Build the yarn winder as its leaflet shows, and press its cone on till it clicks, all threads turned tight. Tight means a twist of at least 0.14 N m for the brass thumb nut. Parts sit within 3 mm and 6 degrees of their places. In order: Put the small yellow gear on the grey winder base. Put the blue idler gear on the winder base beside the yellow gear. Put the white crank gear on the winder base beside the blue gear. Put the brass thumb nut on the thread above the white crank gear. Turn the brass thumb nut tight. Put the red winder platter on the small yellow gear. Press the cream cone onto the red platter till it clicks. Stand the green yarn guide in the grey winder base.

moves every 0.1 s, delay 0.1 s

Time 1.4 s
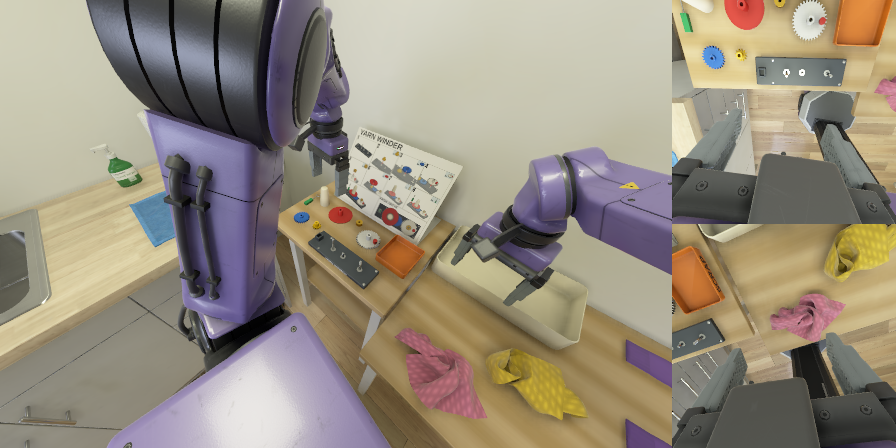C545 R569595306500600500560500420094e571523224 L495585370500600500559500420094e485505291 E553546

hold
R500498500 L500497500
R500492500e500492500 L500491500e500492500
R500483500e500483500 L500483500e500483500
R500473500e500475500 L500474499e500475499
R500466499e499471499 L500467499e499472499
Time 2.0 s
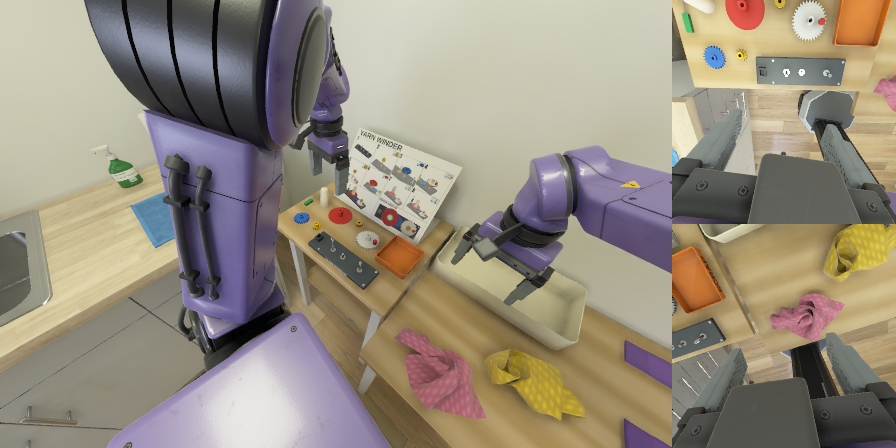C545 R569595306500600500560500420094e571522224 L495585370500600500559500420094e485505290 E553546

R500467499e499471499 L500467499e499472499
R500470499e500472500 L500470500e499472500
R500472500e500472500 L500472500e500472500
R500473500e500472500 L500473500e500472500
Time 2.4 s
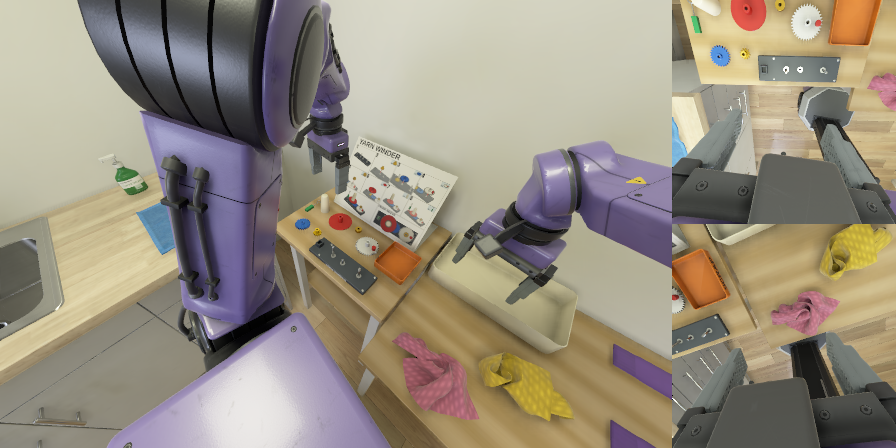C545 R569593306500600500560500420094e571522224 L495583370500600500559500420094e485505290 E553546

R500473500e500472500 L500473500e500472500
R500475500e501473501 L500475500e501473501
R500480500e501475501 L500480500e502474502
hold
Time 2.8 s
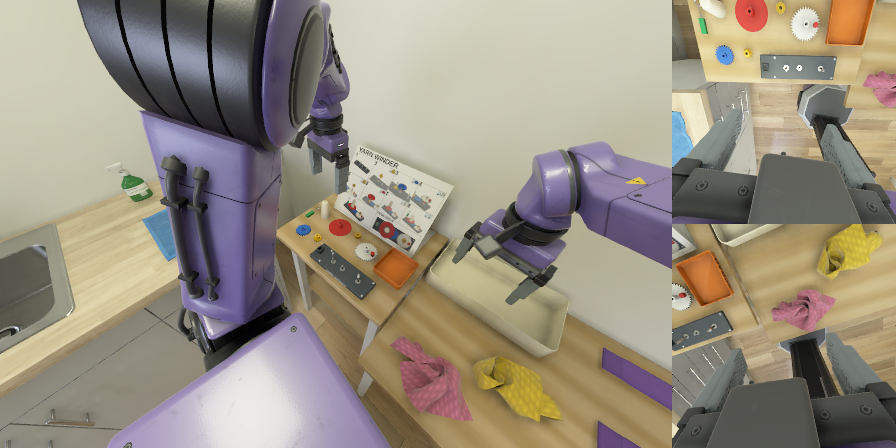C545 R569594306500600500560500420094e571522224 L495584370500600500559500420094e485505290 E553546

hold
L500499500
hold
hold
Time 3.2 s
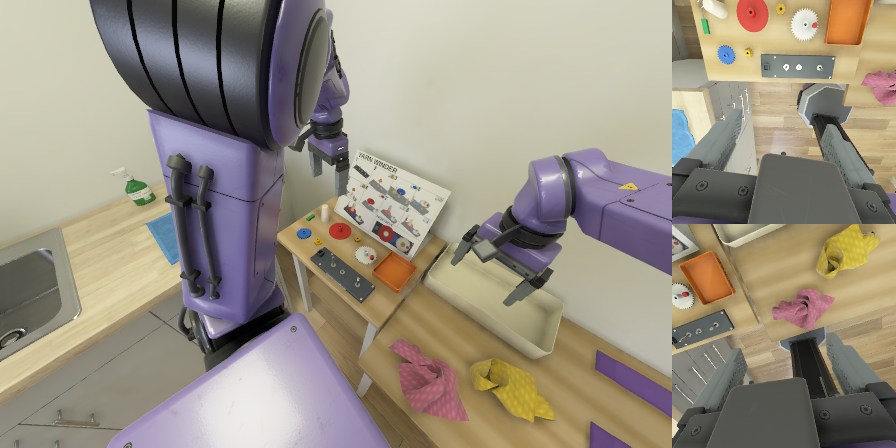C545 R569595306500600500560500420094e571523224 L495586370500600500559500420094e485505291 E553546

hold
hold
B500500502
B500500506
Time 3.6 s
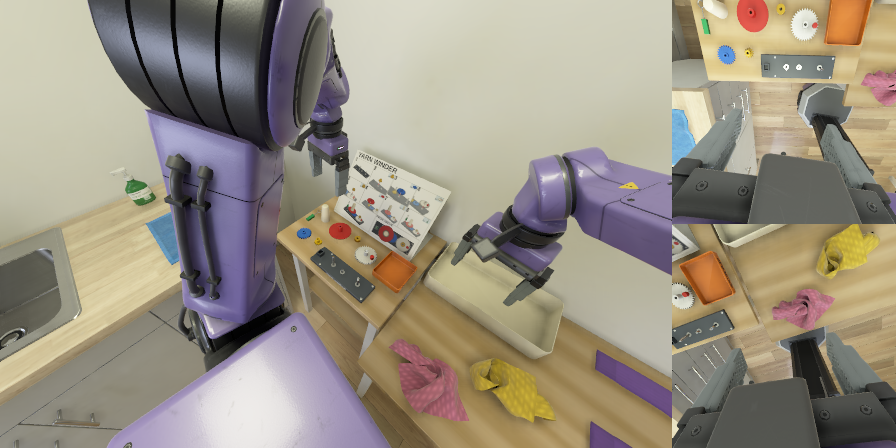C545 R569595306500600500560500420094e571523224 L495585370500600500559500420094e485505291 E553546

B500500513
B500500520
L498500500 B500500526
B500500532
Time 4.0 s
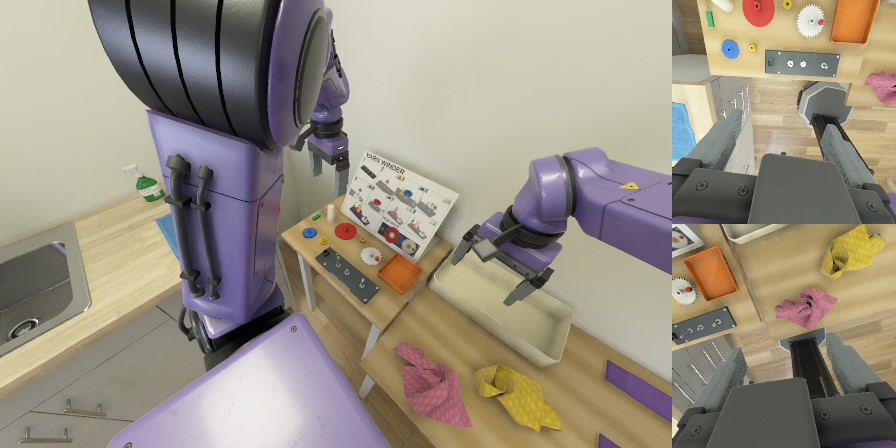C545 R569595306500600500560500420094e571523224 L495585370500600500559500420094e485505291 E553546

R499500500 B500500539
R499500500 B500500545
B500500550
L499500500 B499500554
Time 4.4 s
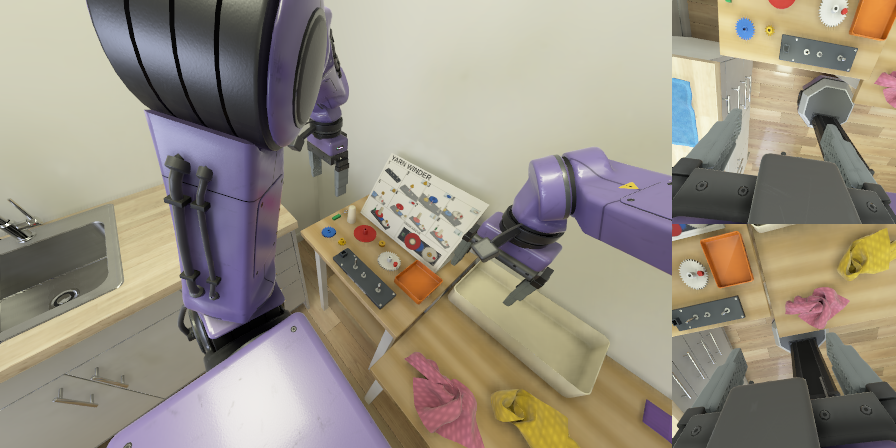C545 R568595306500600500560500420094e571523224 L494585370500600500559500420094e485505291 E553546

R499499501 B499500560
B500500565
B500500569
L499500500 B500500572
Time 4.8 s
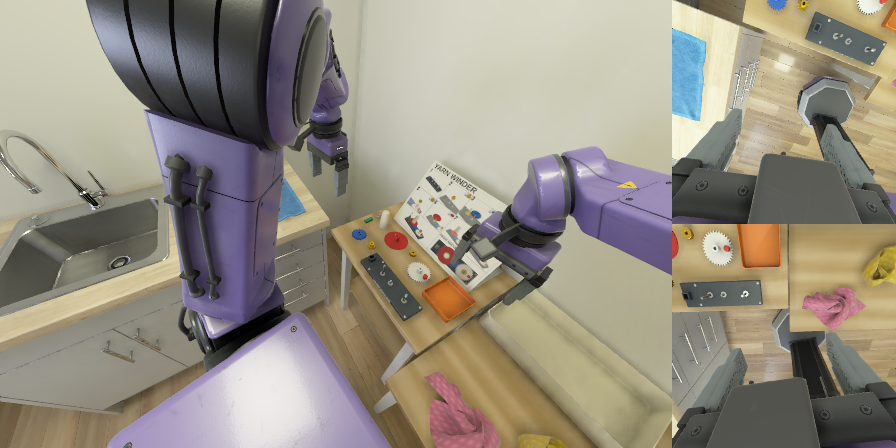C545 R568595307500600500560500420094e571523222 L494585370500600500559500420094e487505291 E553546

R500500500 B499500576
B500500580
B500500583
B500500585
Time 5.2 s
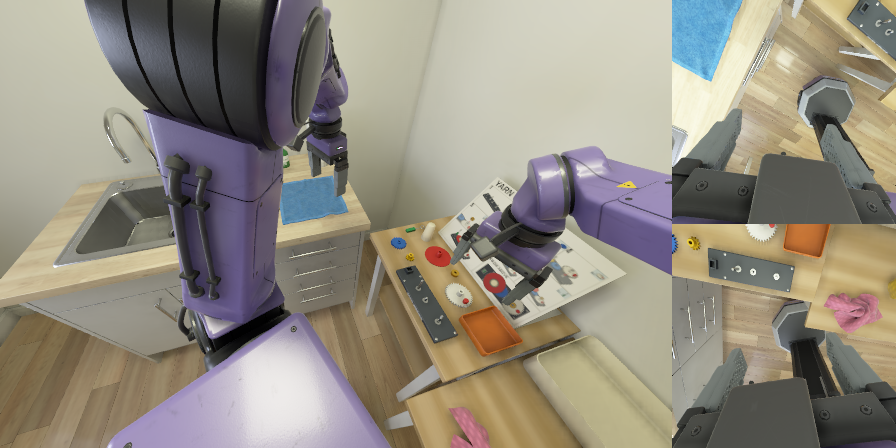C545 R568595307500600500560500420094e571523222 L494585370500600500559500420094e487505291 E553546

B499500586
B499500587
B500500588
L499499499 B500500589
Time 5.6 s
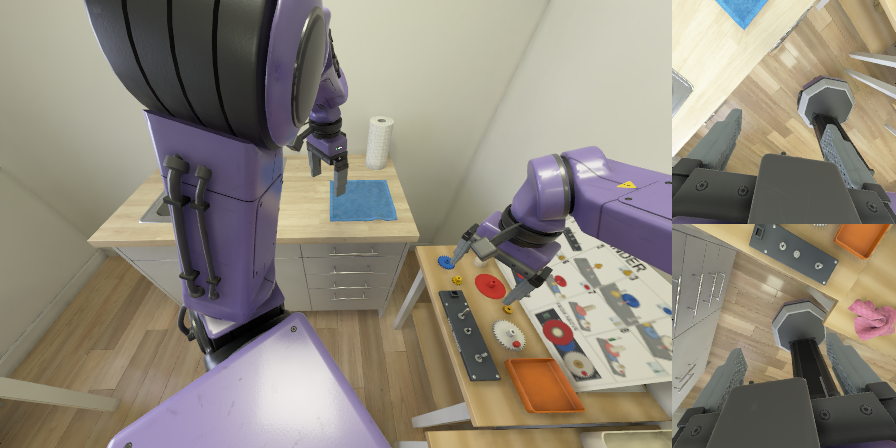C545 R568595307500600500560500420094e571523222 L494585370500600500559500420094e487505291 E553546

B500500589
R500500500 B499500588
B499500587
B499500585
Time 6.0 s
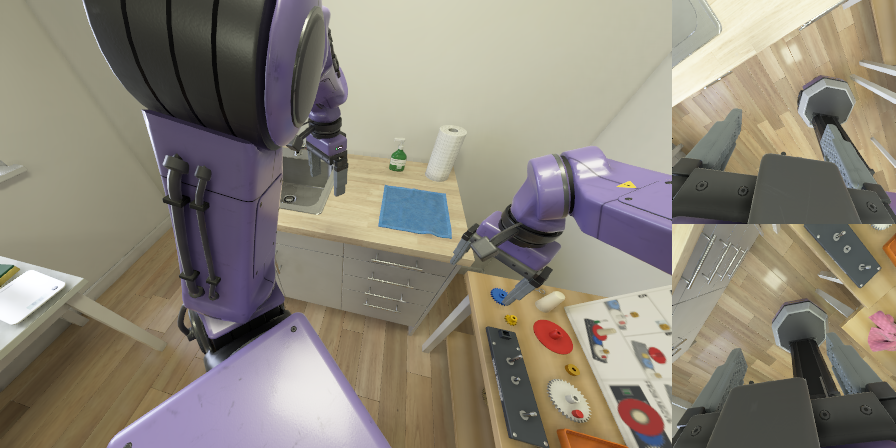C545 R568595306500600500560500420094e571523222 L494585370500600500559500420094e487505290 E553546

B500500583
B500500581
B500500578
B500500574
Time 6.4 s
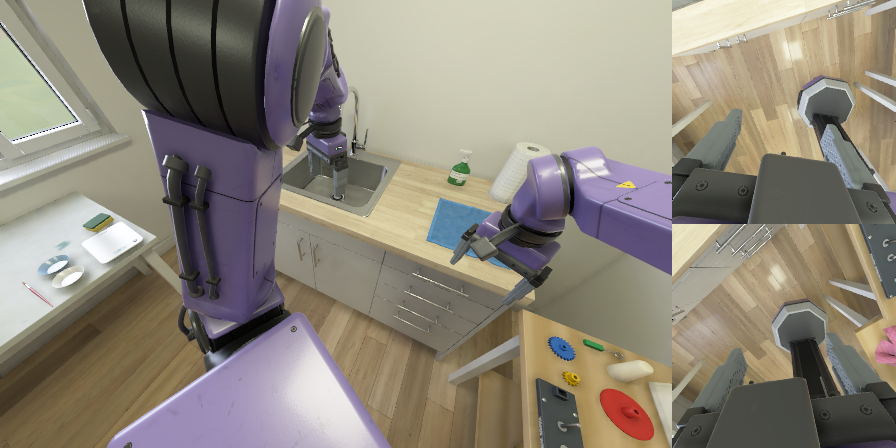C545 R568595307500600500560500420094e571523222 L494585370500600500559500420094e487505291 E553546

B500500569
B499500565
L501499499 B499500561
B500500556
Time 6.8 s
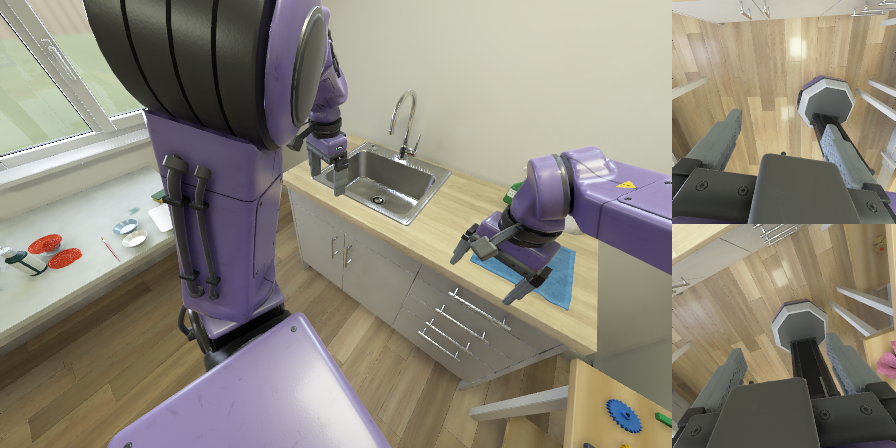C545 R568595307500600500560500420094e571523223 L494585370500600500559500420094e486505290 E553546

B500500550
R501500499 B500500545
L501500500 B500500539
B500500533
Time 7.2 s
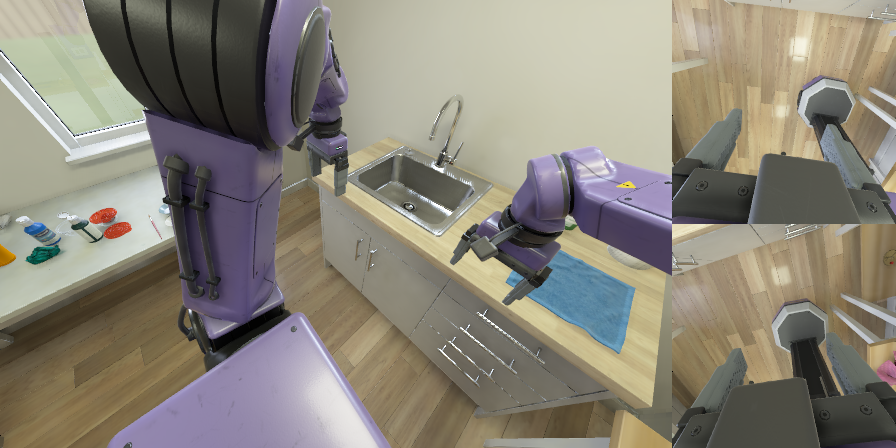C545 R568595306500600500560500420094e571523223 L494585370500600500559500420094e486505290 E553546

L501500500 B500500527
R501500499 B500500521
B500500514
R502500499 L502500499 B500500507
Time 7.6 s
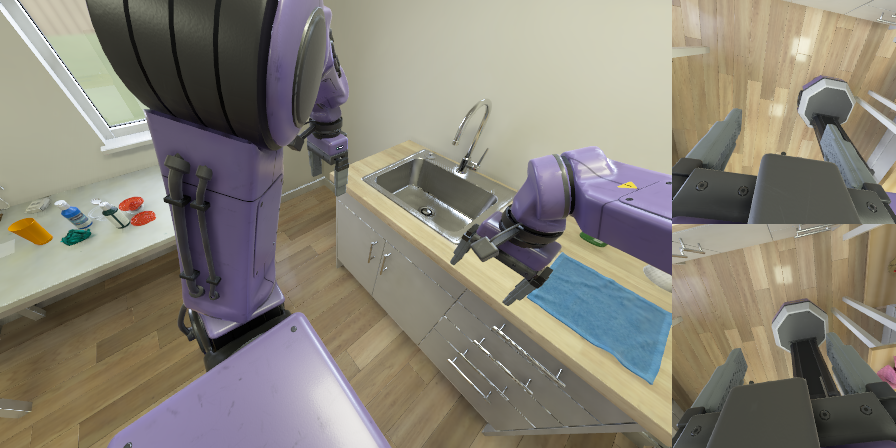C545 R568595306500600500560500420094e571523224 L495585370500600500559500420094e485505291 E553546

B504500497
B517500481
B532499463
L507501503 B541498452
